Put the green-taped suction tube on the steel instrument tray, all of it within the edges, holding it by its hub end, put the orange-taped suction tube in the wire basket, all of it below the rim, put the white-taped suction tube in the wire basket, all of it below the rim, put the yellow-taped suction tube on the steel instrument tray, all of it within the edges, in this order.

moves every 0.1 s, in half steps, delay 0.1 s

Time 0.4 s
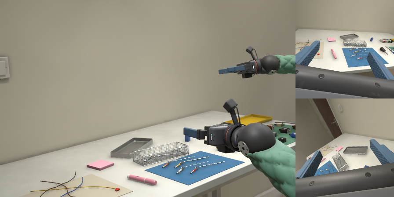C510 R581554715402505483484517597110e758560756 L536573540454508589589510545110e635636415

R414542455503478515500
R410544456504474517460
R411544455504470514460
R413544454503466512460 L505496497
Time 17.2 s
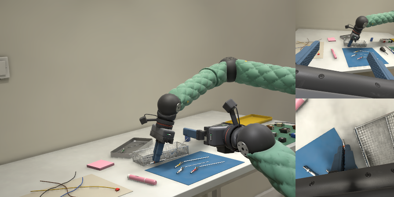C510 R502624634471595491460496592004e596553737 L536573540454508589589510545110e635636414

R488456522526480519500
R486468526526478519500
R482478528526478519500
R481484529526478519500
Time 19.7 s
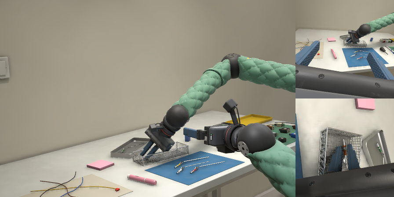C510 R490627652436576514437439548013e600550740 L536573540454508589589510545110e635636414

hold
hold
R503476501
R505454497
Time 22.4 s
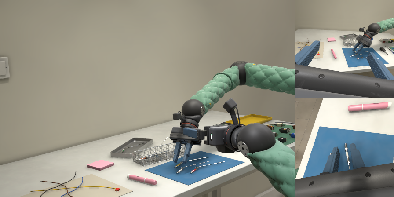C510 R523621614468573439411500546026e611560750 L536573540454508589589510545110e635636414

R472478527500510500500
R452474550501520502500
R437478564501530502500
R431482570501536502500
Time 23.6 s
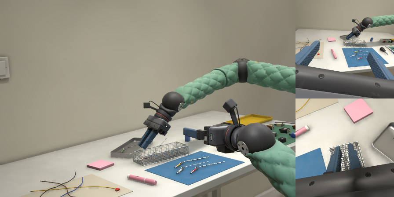C510 R488616650438572469452496587017e614557752 L536573540454508589589510545110e635636414

hold
R502496499
hold
hold
hold
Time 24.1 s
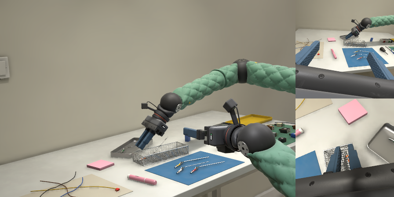C510 R486617651437572471453495588017e613558752 L536573540454508589589510545110e635636414

R503516501500500500483
R501536502
R501544502
R501540502e484512489
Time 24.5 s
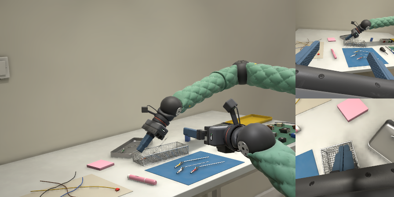C510 R486622652437572471453495588000e613559752 L536573540454508589589510545110e635636414

R503526501
R503514501
R504504500
R503504498502498499500
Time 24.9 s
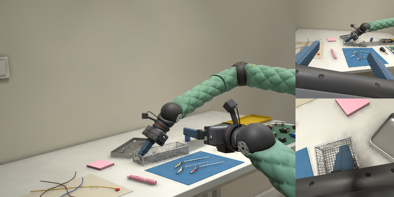C510 R486627652437572471453495588000e612561751 L536573540454508589589510545110e635636414

R507504496502496499500
R508504495499494498500
R510504494499492498500
R509504492502490499500
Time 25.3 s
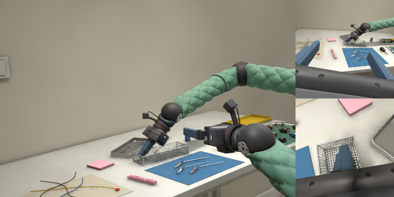C510 R487627651438572468451495587000e613561752 L536573540454508589589510545110e635636414

R509504492502490499500
R508504495502492499500
R507502496
R505502497499498498500
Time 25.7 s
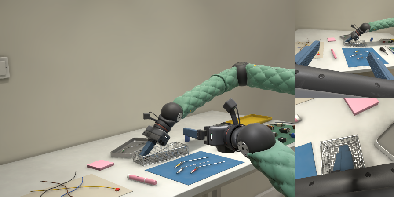C510 R488627649440572465445495584000e613561752 L536573540454508589589510545110e635636414

R504502500499498498500
hold
hold
R502484499
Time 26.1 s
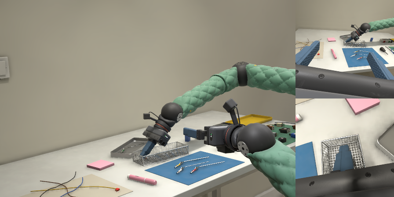C510 R488627649440572464445495583000e613561752 L536573540454508589589510545110e635636414

R507464496500498500500
R520440483498492501500e503482501
R536432467497484502526e507480503
R553444449492478503500e507488503
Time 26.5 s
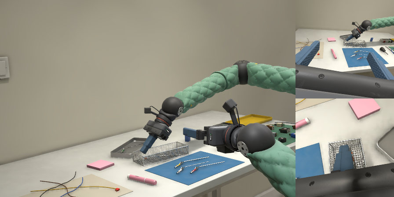C510 R490619647441571461442496581000e615559753 L536573540454508589589510545110e635636414

R566466436491472504500e504502502
R572486430491470504500e501512502
R573496429489468505500e502514503
R573506429489468505500
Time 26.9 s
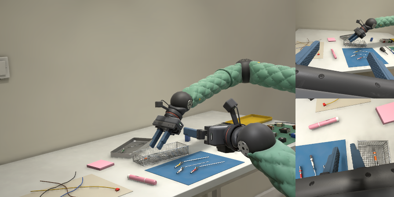C510 R503613634448567446427498568026e618558755 L536573540454508589589510545110e636635414

R574510431489470505500
R574516431491472504500
R567524438491476504500
R548528452492482503500
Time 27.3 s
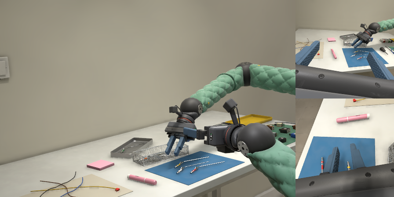C510 R518616620459561432414500552026e618562755 L536573540454508589589510545110e635636414

R529528474497490502500e485514491
R514518489
R507504496500498500500
hold
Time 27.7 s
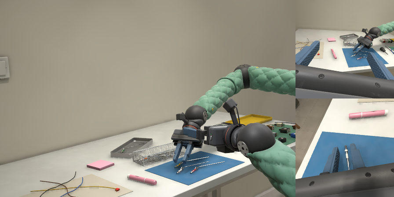C510 R523621615463559428411500546026e617565755 L536573540454508589589510545110e635635414

hold
R502512499505500497500
R501526497511500495500
R501532497509500496500
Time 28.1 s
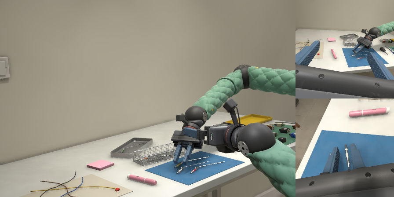C510 R523623615464561429411500546026e616565754 L536573540454508589589510545110e636635414

R502528499506500498500
R503516501
R503504501
hold
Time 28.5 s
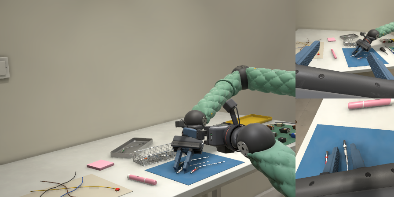C510 R523628614465564432411500546026e614565753 L536573540454508589589510545110e635635414

R503498501500500500474
hold
R502496499
hold
hold
